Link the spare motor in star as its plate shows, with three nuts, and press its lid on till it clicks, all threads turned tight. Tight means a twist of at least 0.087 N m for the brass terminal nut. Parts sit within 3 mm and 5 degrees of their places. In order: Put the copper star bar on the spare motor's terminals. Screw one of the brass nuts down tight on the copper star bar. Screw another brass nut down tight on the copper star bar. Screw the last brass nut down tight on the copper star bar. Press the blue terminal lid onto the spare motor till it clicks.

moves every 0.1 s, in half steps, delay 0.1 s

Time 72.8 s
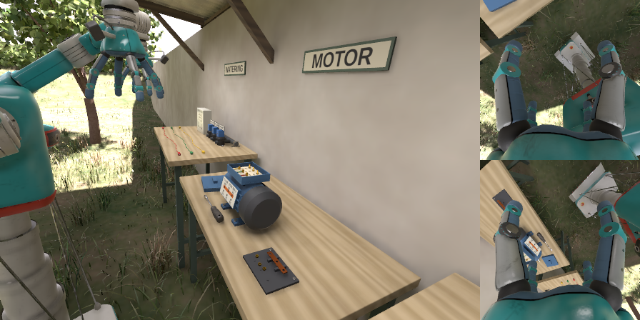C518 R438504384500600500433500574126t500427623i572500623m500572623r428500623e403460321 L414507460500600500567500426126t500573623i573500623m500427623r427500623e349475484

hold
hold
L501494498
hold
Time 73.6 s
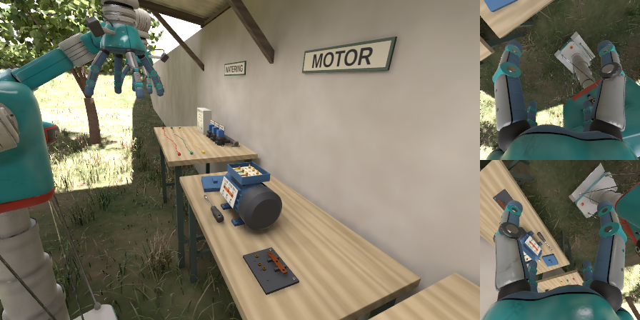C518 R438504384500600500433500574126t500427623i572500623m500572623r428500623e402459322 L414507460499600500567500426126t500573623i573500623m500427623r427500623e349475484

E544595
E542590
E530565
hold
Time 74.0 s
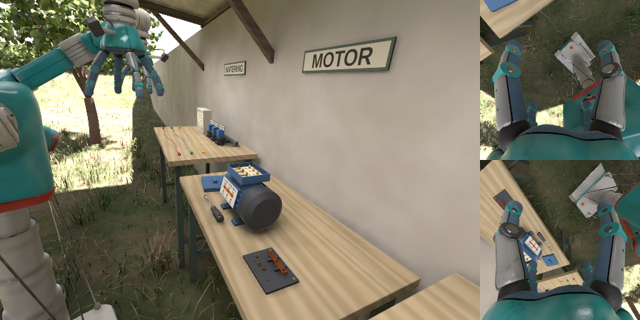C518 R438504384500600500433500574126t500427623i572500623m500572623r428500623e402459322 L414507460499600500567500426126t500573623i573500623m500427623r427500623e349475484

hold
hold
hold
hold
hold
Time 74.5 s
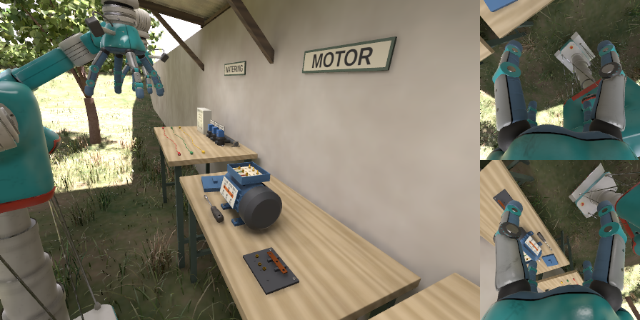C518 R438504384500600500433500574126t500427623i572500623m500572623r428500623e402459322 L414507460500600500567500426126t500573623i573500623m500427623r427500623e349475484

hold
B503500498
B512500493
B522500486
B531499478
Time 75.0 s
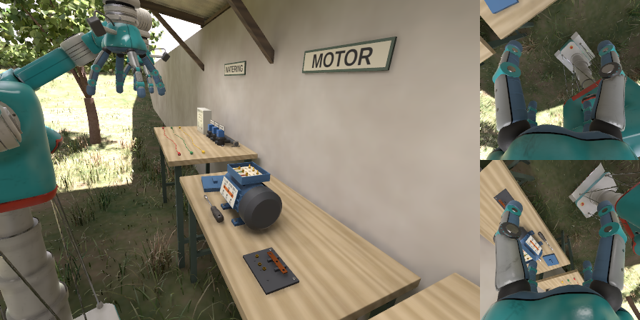C518 R441504386501600500434500575126t500427623i572500623m500572623r428500623e405459324 L418507462500600500566500425126t500573623i573500623m500427623r427500623e354475487

R507500504 B541499471
L501498498 B549499468
B556498466
B561497463
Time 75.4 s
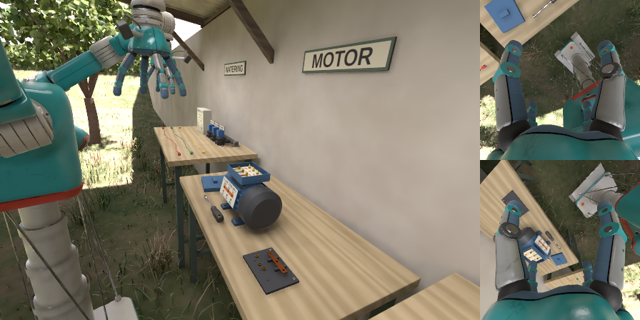C518 R457504389500600500442500582126t500427623i572500623m500572623r428500623e413459331 L442507468500600500558500418126t500573623i573500623m500427623r427500623e377475498

B565496461
R501498498 B567496462
B567495467
B566494470
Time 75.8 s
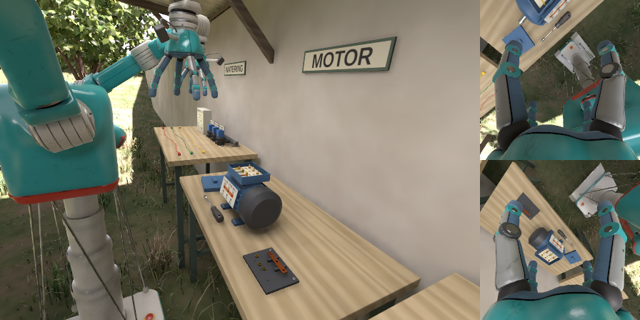C518 R473504391500600500453500588126t500427623i572500623m500572623r428500623e424459339 L468507470500600500547500412126t500573623i573500623m500427623r427500623e412475509

B562494474
B556493481
R498498500 L496496499 B550493490
B542492497
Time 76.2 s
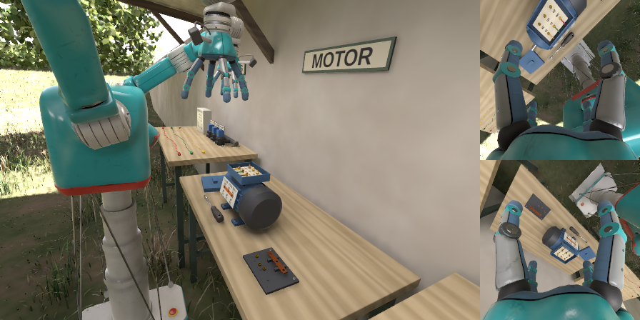C518 R490504391500600500464500593126t500427623i572500623m500572623r428500623e434459345 L495507470499600500536500407126t500573623i573500623m500427623r427500623e442475515

B533492503
B523491508
L492496497 B513491514
hold
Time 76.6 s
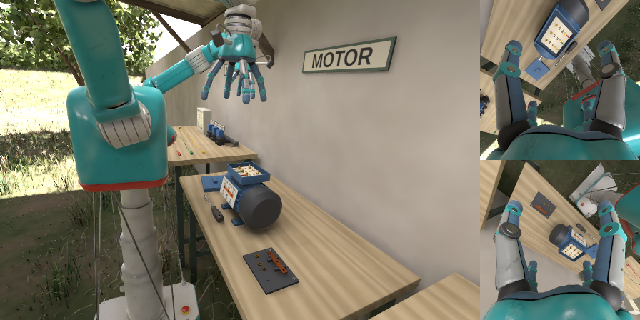C518 R499504393500600500466500594126t500427623i572500623m500572623r428500623e441459348 L505507472499600500534500406126t500573623i573500623m500427623r427500623e454475518

hold
hold
hold
hold
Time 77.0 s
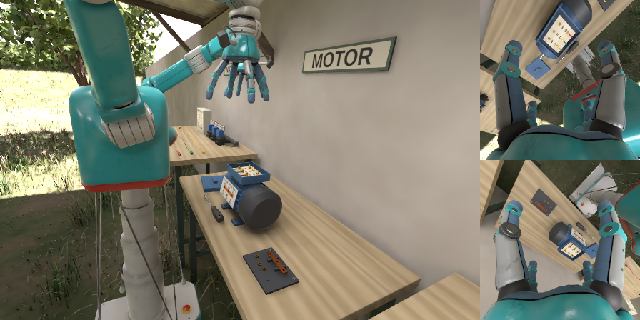C518 R499504394500600500464500593126t500427623i572500623m500572623r428500623e443459348 L504507473500600500535500406126t500573623i573500623m500427623r427500623e453475519

hold
hold
hold
B500500500
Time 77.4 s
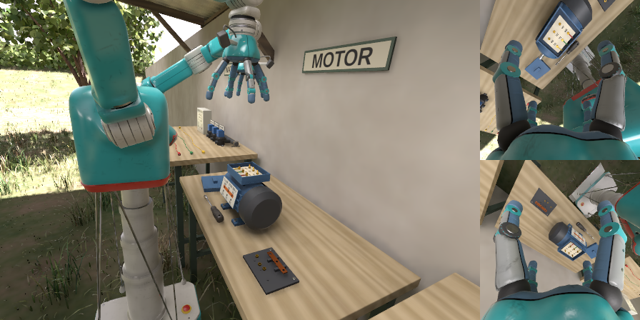C518 R499504394500600500464500593126t500427623i572500623m500572623r428500623e443459348 L504507473499600500536500407126t500573623i573500623m500427623r427500623e453475519

Ri504500498r496500498
Ri511500494r489500494
Ri517500491r483500491
Ri516500491r484500491
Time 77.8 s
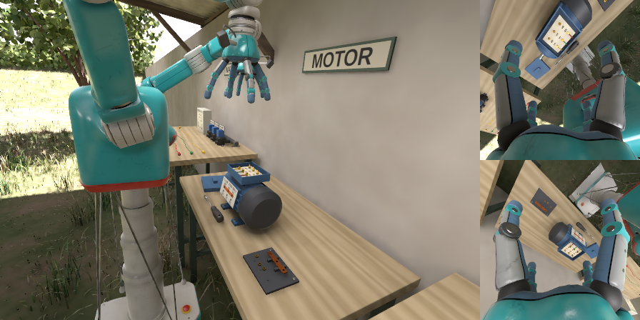C518 R499504394500600500464500593126t500427623i585500617m500572623r415500617e443459348 L505507473499600500535500407126t500573623i573500623m500427623r427500623e453475519

Ri511500493r489500493
Ri507500494r493500494
hold
Ri506500495r494500495
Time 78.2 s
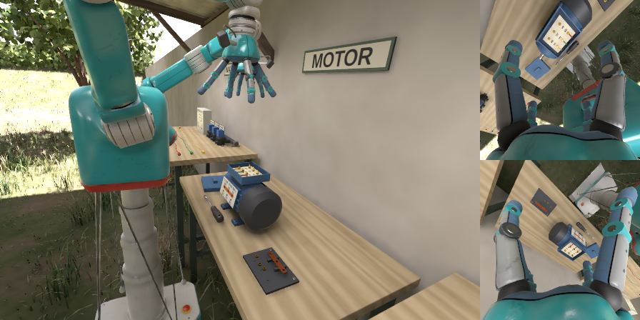C518 R499504394500600500464500593126t500427623i591500613m500572623r409500613e443459348 L505507473499600500535500407126t500573623i573500623m500427623r427500623e453475519

Ri505500495r495500495
R501498496
R506502487502496498500
R514508474504490499500
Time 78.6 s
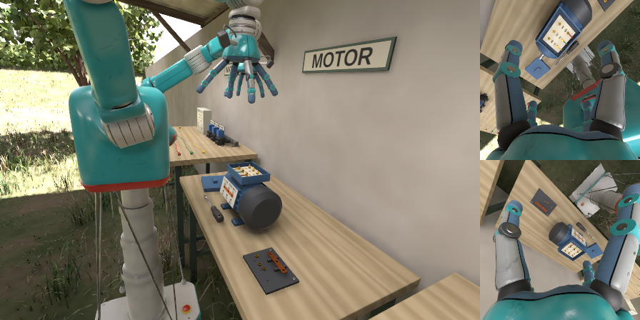C518 R501505392501600501462499593126t500427623i595500609m500572623r405500609e443459347 L504507473500600500536500407126t500573623i573500623m500427623r427500623e453475519

R522516461505484497500
R532526450505480495500i500500501r500500501e514536458
R539538443507474495500e519546452
R543552442507466497500i500500501r500500501e528558445
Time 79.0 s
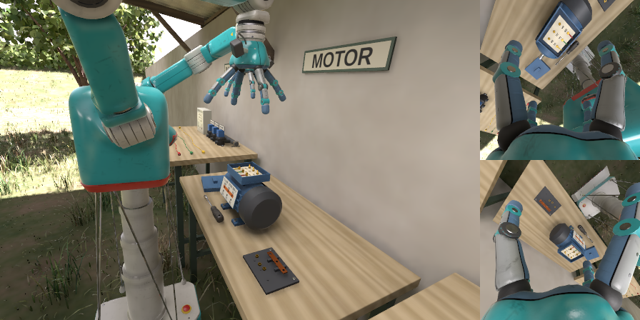C518 R507511382503600505450497586126t500427623i597500608m500572623r403500608e447467338 L504507473500600500536500407126t500573623i573500623m500427623r427500623e453475519

R545566444505460497500e538568445
R547582452505456497500e546576450
R549594469502450498500i501500499r499500499e554582459
R547602485500442498500e561586470
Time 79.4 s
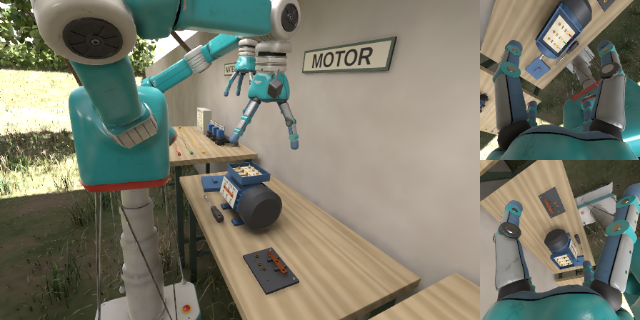C518 R518529372502600510424495564126t500427623i595500610m500572623r405500610e457484327 L504507473500600500535500407126t500573623i573500623m500427623r427500623e453475519

R544606500498438498500
R542606520496436497500e572584494
R536602533496434497500e572578506
R532592547495432495500e570570518
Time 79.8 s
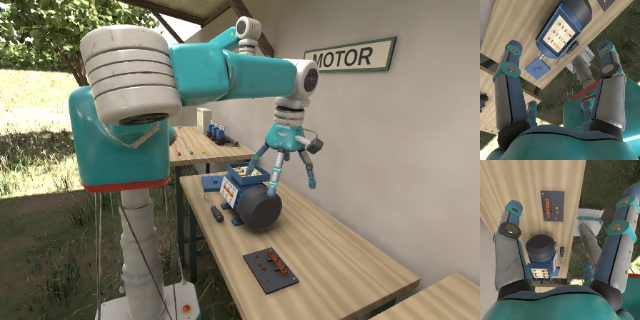C518 R527552376498600508402497521126t500427623i595500610m500572623r405500610e472503325 L505507473500600500535500406126t500573623i573500623m500427623r427500623e453475519

R525586552495436495500e565562526
R518572555495440495500e556550528
R511556552495448495500e550540532
R507544546495458495500e537530526
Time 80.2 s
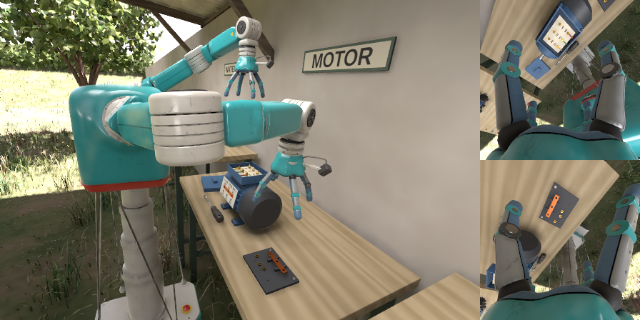C518 R532569387498600502403499476126t500427623i595500610m500572623r405500610e485514331 L505507473500600500535500406126t500573623i573500623m500427623r427500623e453475519

R505532535496468497500
R501518522498478498500
R501504510498490498500
R498500502
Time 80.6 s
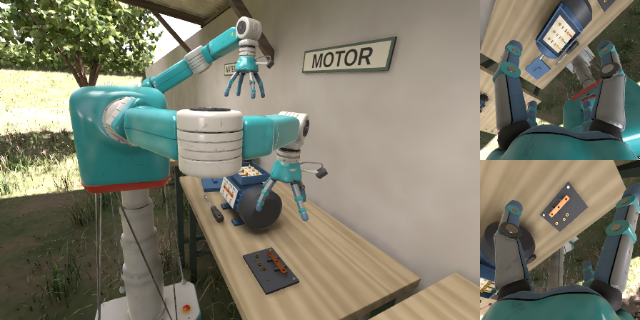C518 R533574393500600500409500459126t500427623i595500610m500572623r405500610e489518335 L505507473500600500536500407126t500573623i573500623m500427623r427500623e453475519

hold
hold
hold
R498496500
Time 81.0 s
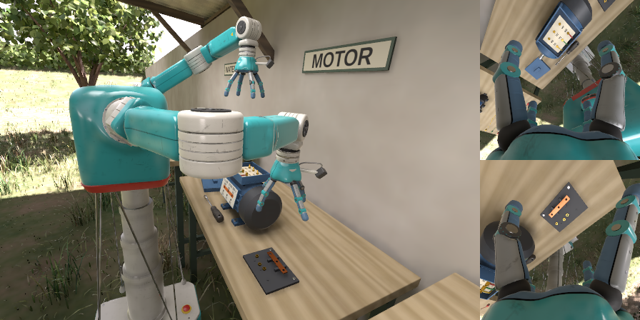C518 R533575393500600500409500459126t500427623i595500610m500572623r405500610e489518335 L505507473499600500535500407126t500573623i573500623m500427623r427500623e453475519

hold
R496494499
hold
R498494500
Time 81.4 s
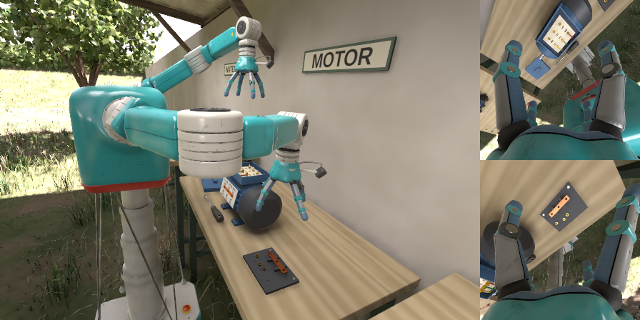C518 R532574393500600500409500459126t500427623i595500610m500572623r405500610e489518335 L505507473499600500535500407126t500573623i573500623m500427623r427500623e453475519

hold
hold
R498504502t500504500i501500499m500497500r499500499 L492508511500494500500t500497500i496500500m500503500r504500500
R497512504t500512500m500489500 L484522526500488500500t500488500i488500500m500512500r512500500
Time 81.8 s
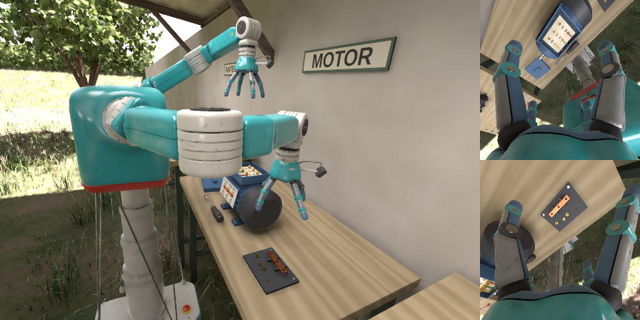C518 R532574393500600500409500459126t500428623i595500610m500572623r405500610e489518335 L504508474500600500537500407126t500572623i572500623m500428623r428500623e453475521

R499526508t500512500m500488500 L472542553500484500500t500488500i488500500m500512500r512500500
R499538508t500510500m500489500 L463560573500482500500t500490500i489500500m500511500r511500500
R499542510t500507499m500490499 L458570583500480500500t500493500i489500500m500511500r511500500
R499542510t500506500m500489500 L456570582500480500500t500494500i489500500m500511500r511500500
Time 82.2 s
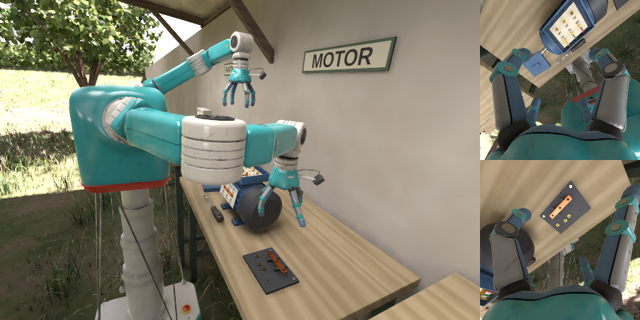C518 R533582395500600500409500459103t500442623i595500610m500558624r405500610e491522336 L497521488500600500549500413104t500559624i558500624m500442624r442500624e451478543

R499542508t500505500m500489500 L454570582500480500500t500495500i489500500m500511500r511500500
R499542508t500506500m500488500 L454570580500480500500t500495500i489500500m500511500r511500500e464520592
R499542506t500507500m500489497 L456570580500480500500t500493500i489500500m500511500r511500500e459520585
R499544506t500507500m500489494 L456572580500480500500t500492500i495500500m500510500r505500500e456526578
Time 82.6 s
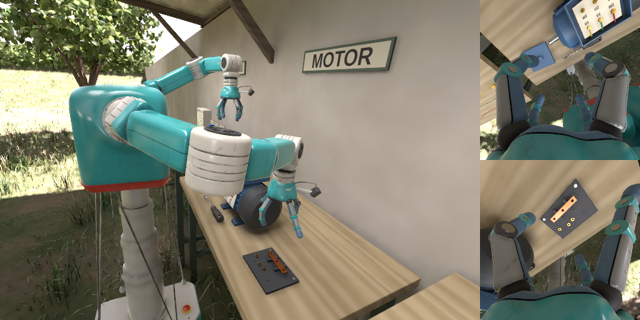C518 R533592396500600499409500459082t500449623i595500610m500545623r405500610e492527338 L487537507500600500562500422084t500552624i545500624m500455624r455500624e443482564

R497544506502500500500t500508500m500488490 L458576579500478500500t500491500i495500500m500505500r505500500
R497542506t500508498m500488490 L461578575500478500500t500491500i496500500m500503500r504500500
R499542504t500507496m500488493 L464582569502480500500t500492500
R499542504t500509493m500489497 L466588564502480500500t500494499i486500497m500513497r514500497
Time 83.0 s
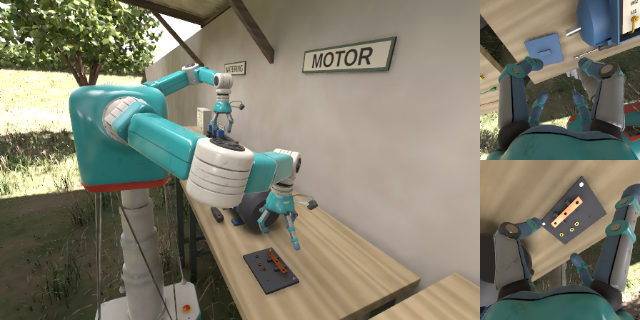C518 R533602398500600500409500459058t500459622i595500610m500530612r405500610e493533339 L479555523500600500574500433068t500541624i540500624m500460624r460500624e433490578

R500544502t500511491m500491499 L470594556500480500500t500497500i499500500m500501500r501500500
R500544502t500513492 L472600551500482500500t500499500i501500500m500499500r499500500e475544535
R498542502 L478606541500482500500e486546524
R498542502t500507497m500498500 L483606532500484500500
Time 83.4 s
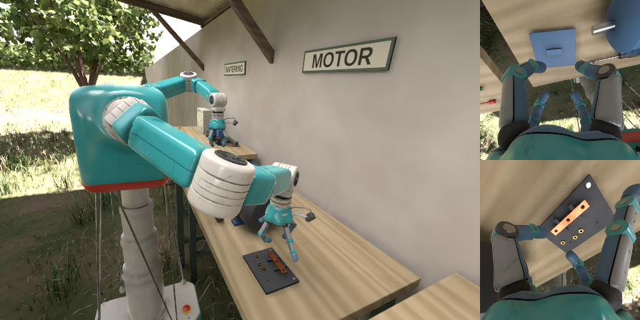C518 R533614398500600500409500459035t500473612i595500610m500522611r405500610e493538341 L472580535500600500584500446063t500538623i538500623m500462623r462500623e428500586

R500538500t500505499 L489598519500490500500
R500532500t500505500 L494586511500494500500
R498522500t500500499m500497499 L497560506
R498512500t500503500i502500498m500500499r498500498 L498536502500498498500
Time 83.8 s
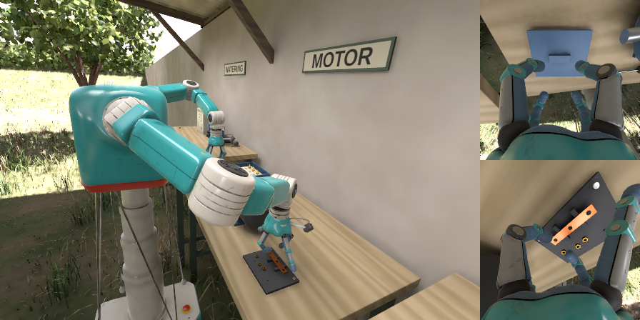C518 R533620398500600500409500459029t500477611i595500610m500520611r405500610e493542342 L471596538499600500586501449064t500538623i538500623m500461623r462500623e429511588

R498504500m500501500 L498514500
Rm500501500 L498502500
hold
hold
hold
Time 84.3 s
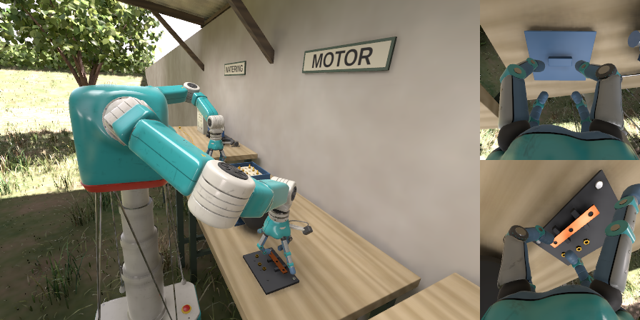C518 R533621398500600500409500459027t500479611i594500610m500521611r406500610e493543343 L471598538500600500586500450064t500538623i538500623m500461623r462500623e429513588

hold
L498494500
hold
L498494500
hold
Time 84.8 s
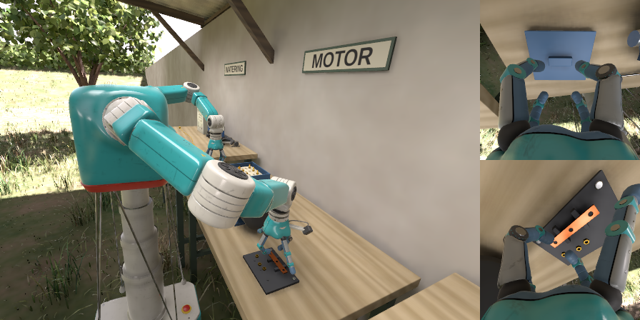C518 R533621398500600500409500459027t500479611i594500610m500521611r406500610e493543343 L471598538500600500586500450064t500538623i538500623m500461623r462500623e429512588

hold
hold
R499500496
R497504493
R497508493
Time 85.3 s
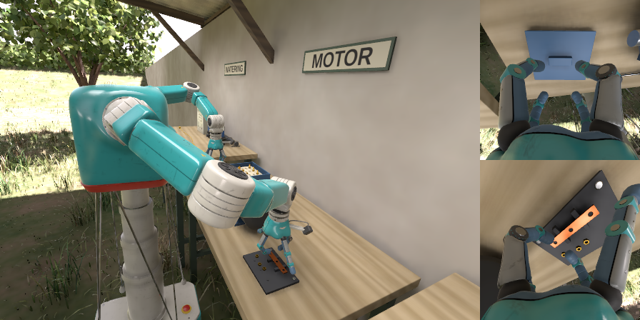C518 R533621398500600500409500459027t500479611i594500610m500521611r406500610e493543342 L471598538500600500586500450064t500538623i538500623m500461623r462500623e429512588

R498508498
R498510500
R498510500
R498508500
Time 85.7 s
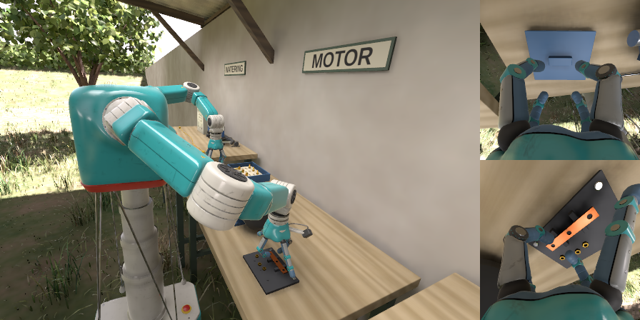C518 R532624397500600500409500459027t500479611i594500610m500521611r406500610e493544343 L471598538500600500586500450064t500538623i538500623m500461623r462500623e429512588

R498508500
R498508500
R500508500
R500508500500502498500
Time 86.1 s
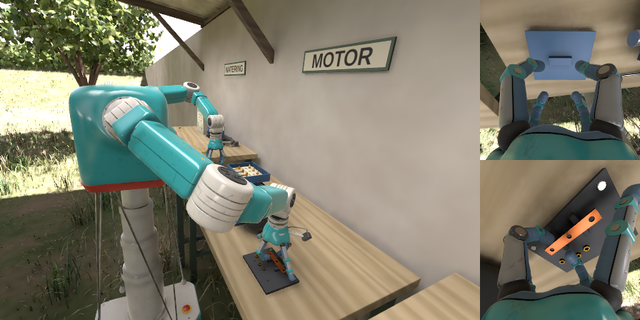C518 R532626397500600500409500459027t500479611i594500610m500521611r406500610e493546343 L471598538500600500586500450064t500538623i538500623m500461623r462500623e429512588

R498510500
R498496500500500500500
Rt500499501m500501501
hold
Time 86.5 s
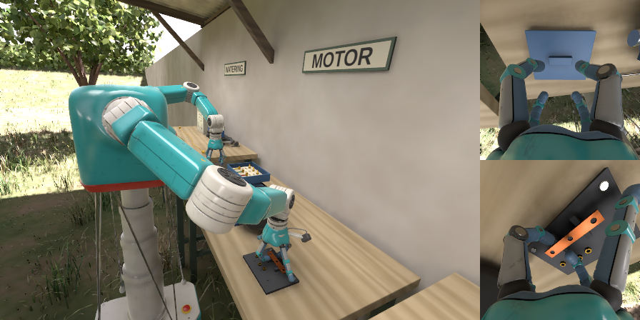C518 R532627397500600500409500460027t500480611i594500610m500520610r406500610e493546343 L471598538500600500586500450064t500538623i538500623m500461623r462500623e429512588

hold
hold
hold
R504498486
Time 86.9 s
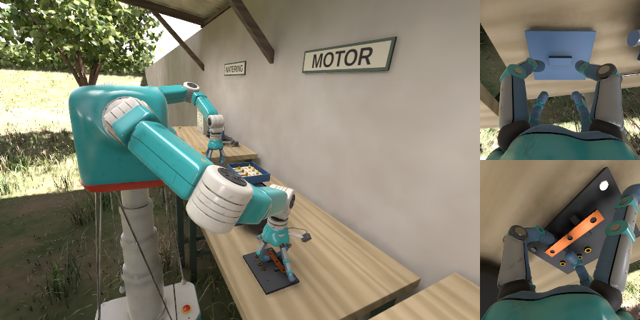C518 R532627397500600500409500460028t500479611i594500610m500521611r406500610e493546343 L471598538500600500586500450064t500538623i538500623m500461623r462500623e429512588

R510496475
R509498477
R504500486
hold
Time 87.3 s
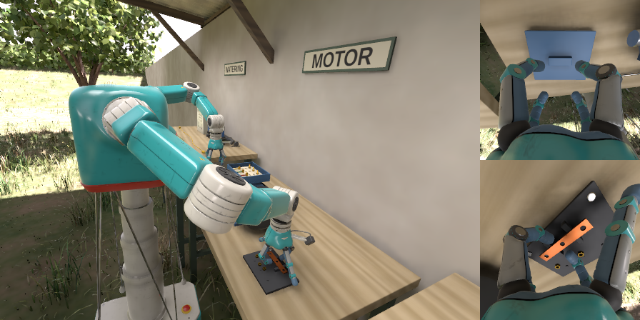C518 R534627393500600500409500460028t500479611i594500610m500521611r406500610e492545342 L471598538500600500586500450064t500538623i538500623m500461623r462500623e429512588

hold
hold
Rt500505500m500495500
hold
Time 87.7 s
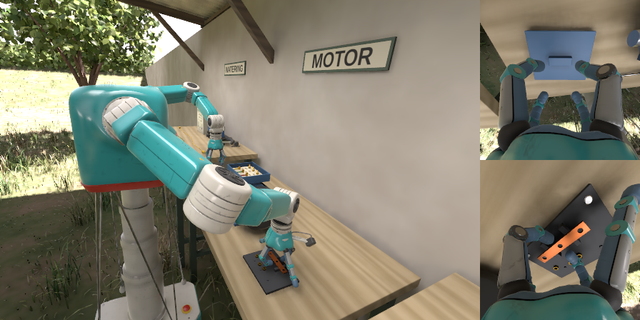C518 R534627393500600500409500460028t500479611i594500610m500521611r406500610e492545341 L471598538500600500586500450064t500538623i538500623m500461623r462500623e429512588

Rt500505500
Rt500504500m500495500
Rt500504500m500495500
Rt500504500m500495500
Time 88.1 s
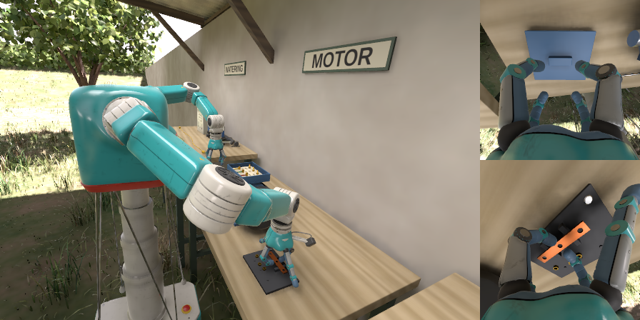C518 R534627393500600500409500460015t500486611i594500610m500515611r406500610e492545342 L471598538500600500586500450064t500538623i538500623m500461623r462500623e429512588

Rt500505500m500495500
Rt500501499m500498499
Rt500503497i500500499m500494496r500500499
Ri499500501r501500501
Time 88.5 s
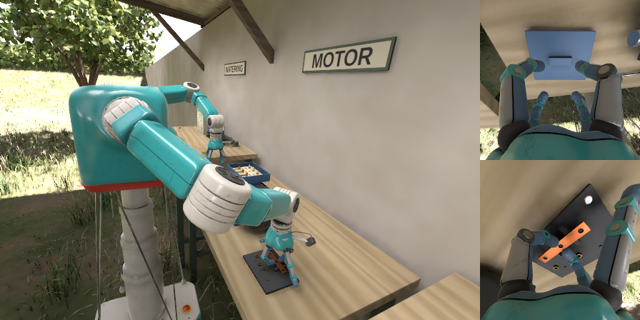C518 R534627393500600500409500460011t500488611i594500610m500513611r406500610e492545341 L471598538500600500586500450064t500538623i538500623m500461623r462500623e429512588

Rt500504497i498500502m500494496r502500502
Rt500504498
Ri499500501r501500501
Rm500493496
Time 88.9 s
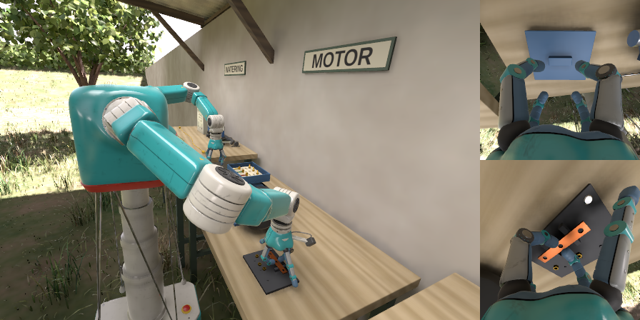C518 R534627393500600500409500460011t500488611i592500612m500513611r408500612e492545341 L471598538500600500586500450064t500538623i538500623m500461623r462500623e429512588

Rt500505497i498500502m500492495r502500502
Ri503500498r497500498
hold
Ri503500498r497500498
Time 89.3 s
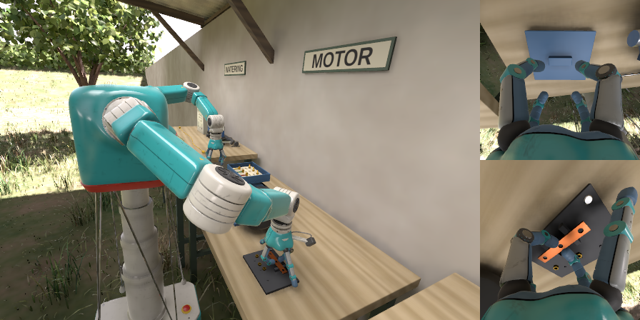C518 R534627393500600500409500460011t500488611i592500612m500513611r408500612e492545341 L471598538500600500586500450064t500538623i538500623m500461623r462500623e429512588

Ri503500498r497500498
hold
Ri502500498r498500498
hold
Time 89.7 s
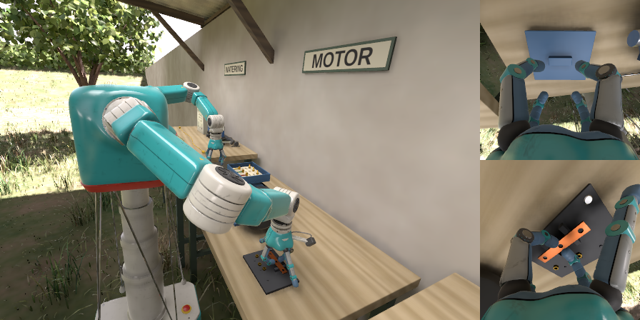C518 R534627393500600500409500460011t500488611i594500611m500513611r406500611e492545341 L471598538500600500586500450064t500538623i538500623m500461623r462500623e429512588

hold
hold
hold
R500494498i506500495r494500495
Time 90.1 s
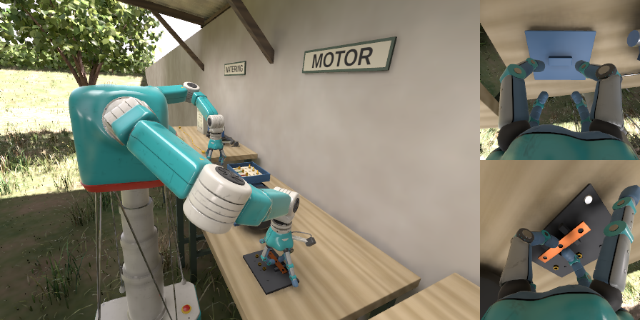C518 R534627393500600500409500460011t500488611i593500611m500513611r407500611e492545341 L471598538500600500586500450064t500538623i538500623m500461623r462500623e429512588

R500486498
R500466500
R498444502i505500495r495500495
R497414506
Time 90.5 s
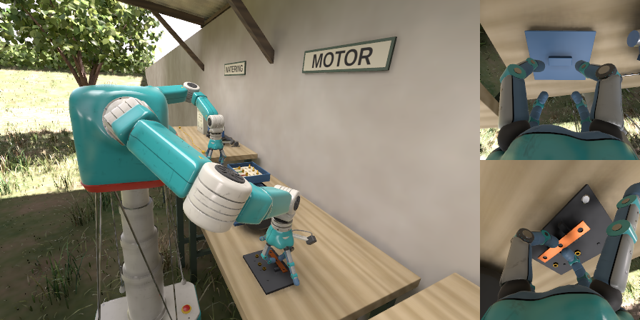C518 R534622393500600500409500460011t500488611i597500608m500512611r403500608e492541340 L471598538500600500586500450064t500538623i538500623m500461623r462500623e429512588

R497392510
R495384518
R494384527
R490390541
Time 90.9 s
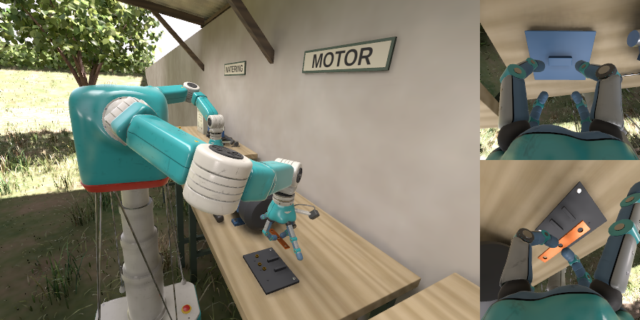C518 R534599396500600500408501460011t500488611i598500606m500512611r402500606e493530338 L471598538500600500586500450064t500538623i538500623m500461623r462500623e429512588

R486400555
R482412570500498500500
R479426586
R478444598
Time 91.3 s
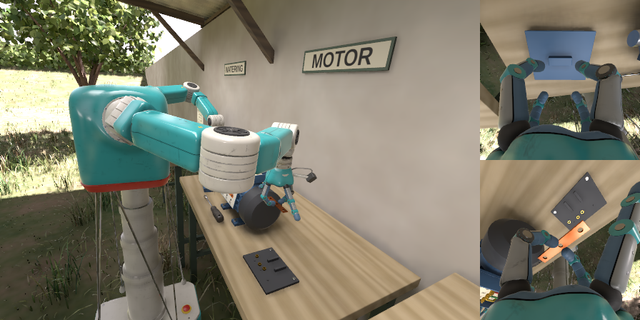C518 R531579410501600500409501459011t500488611i599500606m500512611r401500606e500526346 L471598538500600500586500450064t500538623i538500623m500461623r462500623e429512588

R476460606
R474476609
R474488611
R473496613
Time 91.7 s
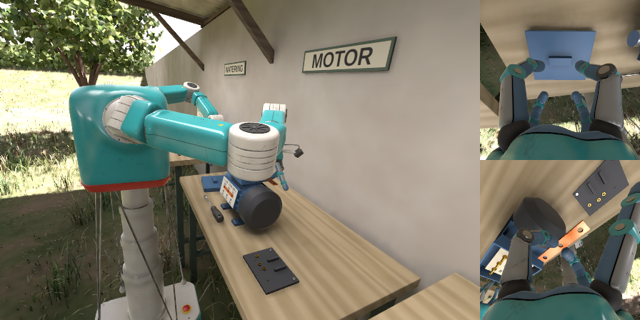C518 R526572433500600500409500459011t500488611i599500606m500512611r401500606e510529366 L471598538500600500586500450064t500538623i538500623m500461623r462500623e429512588

R473500613
R471502613
R472504609
R476506596
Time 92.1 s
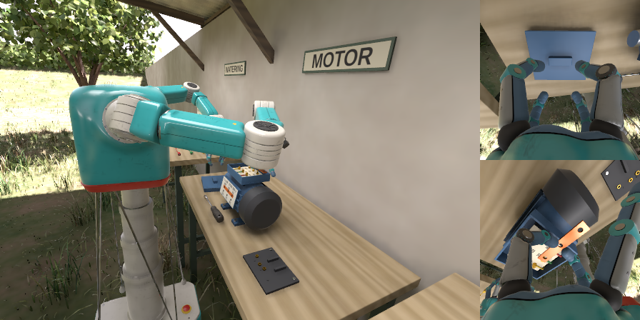C518 R520572458500600500409500459011t500488611i599500606m500512611r401500606e514531390 L471598538500600500586500450064t500538623i538500623m500461623r462500623e429512588

R481510578500498500500
R487512551
R492512527
R497504510
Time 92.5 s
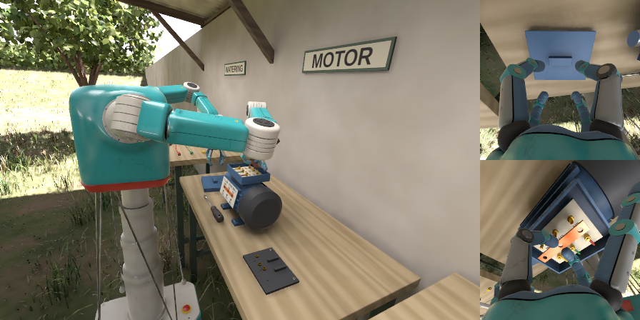C518 R517575473500600500409500458011t500488611i599500606m500512611r401500606e513532402 L471598538500600500586500450064t500538623i538500623m500461623r462500623e429512588

R498498502
hold
hold
R500500498
